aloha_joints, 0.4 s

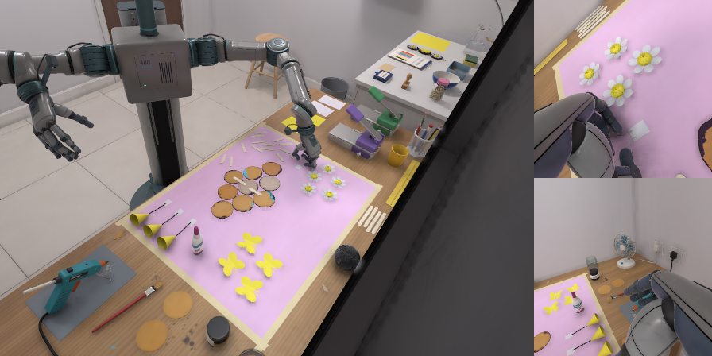R joints 126 80 79 108 81 67 -136, 563 -250 287, 19 65 -74, 96 -29 0, 93, tips 15 -10 122, 21 103 119, 4 105 123, -13 105 119, -28 101 98. L joints 110 72 60 86 61 78 -154, 556 445 3, -25 -17 -95, -81 -51 31, 8, tips 17 -28 104, 18 -66 105, 6 -36 87, -9 -32 78, -18 -32 70. Torso joints 647. Camera 1329 -109 846, -62 33 -71, 38 92 9
[1.921, 1.258, 1.044, 1.501, 1.063, 1.356, -2.680, 0.09, 0.017, -0.028, 0.104, 0.018, -0.066, 0.105, 0.006, -0.036, 0.087, -0.009, -0.032, 0.078, -0.018, -0.032, 0.070, 2.193, 1.393, 1.378, 1.889, 1.408, 1.167, -2.372, 1.00, 0.015, -0.010, 0.122, 0.021, 0.103, 0.119, 0.004, 0.105, 0.123, -0.013, 0.105, 0.119, -0.028, 0.101, 0.098, 0.647]

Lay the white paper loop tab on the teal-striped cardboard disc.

[1.908, 1.254, 1.041, 1.494, 1.070, 1.341, -2.675, 0.00, 0.017, -0.033, 0.104, 0.018, -0.059, 0.104, 0.006, -0.036, 0.087, -0.009, -0.032, 0.078, -0.017, -0.032, 0.071, 2.192, 1.392, 1.378, 1.888, 1.407, 1.167, -2.371, 1.00, 0.015, -0.010, 0.122, 0.021, 0.103, 0.119, 0.004, 0.105, 0.123, -0.013, 0.105, 0.119, -0.028, 0.101, 0.098, 0.647]
